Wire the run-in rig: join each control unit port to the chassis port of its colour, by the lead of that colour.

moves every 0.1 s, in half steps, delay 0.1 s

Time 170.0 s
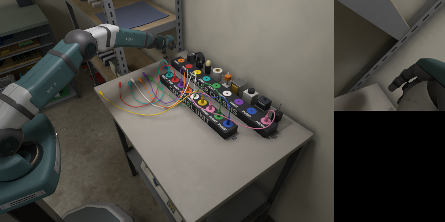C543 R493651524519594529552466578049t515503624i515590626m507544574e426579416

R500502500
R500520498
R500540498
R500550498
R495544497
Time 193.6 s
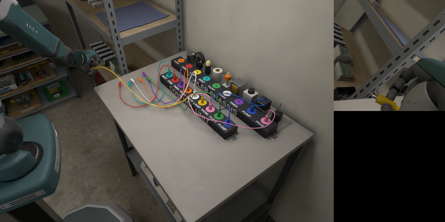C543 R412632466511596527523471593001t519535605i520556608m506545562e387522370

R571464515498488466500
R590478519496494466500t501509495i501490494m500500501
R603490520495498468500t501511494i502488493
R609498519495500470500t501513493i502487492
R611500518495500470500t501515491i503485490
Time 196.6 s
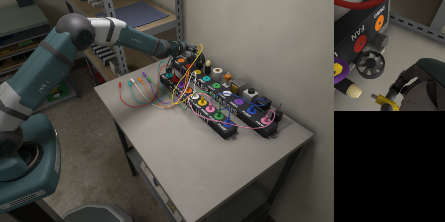C543 R527635488591541509487508599001t519535606i520556608m506545562e433562401

R500520500
R500540500
R502558500
R502564500
R500558498
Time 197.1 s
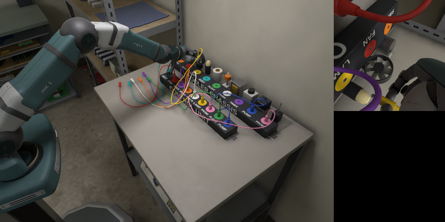C543 R527642488591541509487508599001t519535606i520556608m506545562e434566403

R500542498
R500524500
R498514500
R496506499
R495504495
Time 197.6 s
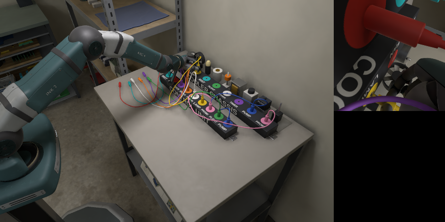C543 R528652488591541509487508599001t518535606i520556608m506545562e436572404

R494504493t502510495i501489493
R492504494t503512494i502487492
R495504497t503514492i502485490
R498506498t503516491i503484489
R499508496t503518489i504483488
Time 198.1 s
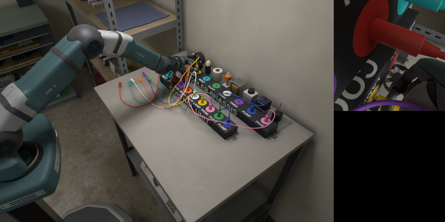C543 R526653487591541509487508599001t519535605i519556607m506545562e436571404

R501510494t503519489i504482487
hold
hold
hold
R499510496
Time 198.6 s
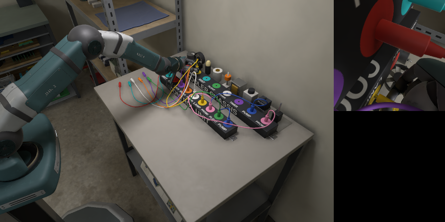C543 R526653486591540509487508599000t519536605i519556608m506545562e436571404

R501514496
R501518494
R499522496t501520488i505479486
R499524496
R499526496
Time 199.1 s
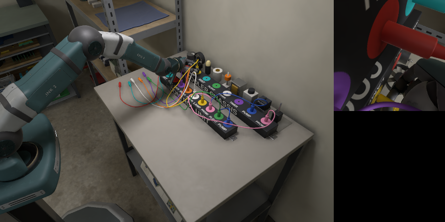C543 R526655486591540509487507599000t519536605i518557608m506545562e436572404

R499522496
R499526496
hold
hold
R500514498
R500504500t502514493i503485490m500499503
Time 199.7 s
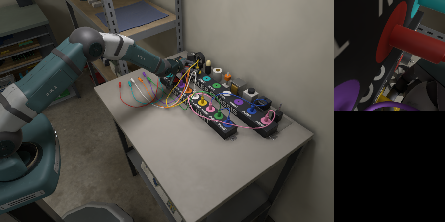C543 R526655486591540509487507599000t517537605i518557608m506545562e436573405

R500502500t501502499i501498496m500499506
Rt500494501i499507499m500499510
R500504498t499492502i498509499m500500507
Rt499491502i498509500
Rt499495500i499504500m500500502
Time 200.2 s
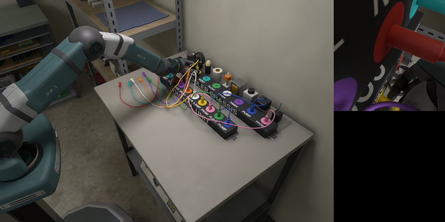C543 R526655486591541508487508599006t518532606i518562607m506544571e436572404

R498494500t500499499m500500502
R492476500i500499500m500499502
R483450498500498500500
R483420498t500501500
R485400499
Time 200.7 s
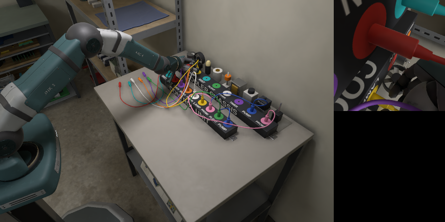C543 R525652486591541509487508599012t517528606i517566607m506544574e435568403

R483398498504502507500
R476410495507504513500
R464442494513508522500
R456474494517510529500
R450492495520512532500
